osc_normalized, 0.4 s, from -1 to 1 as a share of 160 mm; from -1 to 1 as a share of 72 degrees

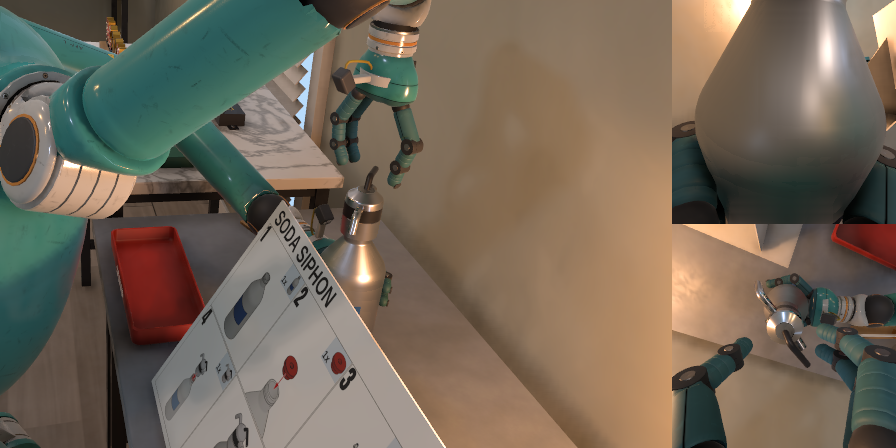R 419 -307 302, 0 -2 -100, 1 100 -2, 65, tips 0 -41 145, 12 40 146, -12 40 147. L 418 -338 110, -10 -99 -6, -99 10 0, 66, tips 0 47 145, 12 -35 145, -12 -36 145. Base. Camera -243 -839 646, 67 58 -46, 70 -70 15

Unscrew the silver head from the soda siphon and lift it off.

[-0.002, 0.002, -0.261, 0.004, -0.002, -0.123, -0.02, 0.000, 0.000, 0.000, 0.000, 0.000, 0.000, 0.000, 0.000, 0.000, 0.000, 0.000, 0.000, 0.000, 0.000, 0.000, 0.20, 0.000, 0.000, 0.000, 0.000, -0.006, 0.003, 0.000, 0.000, 0.000, 0.000, 0.000, 0.000]
